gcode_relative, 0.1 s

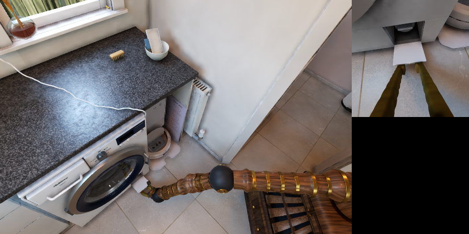R 1110 -200 47, 34 -33 -88, -71 -71 0, 39. Camera 1001 256 1712, -6 -59 -81, -100 -2 9

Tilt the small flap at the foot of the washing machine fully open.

G91 G1 X-0.2 Y0.1 Z-1.1 A0.1 B0.1 C0.0 S79.4
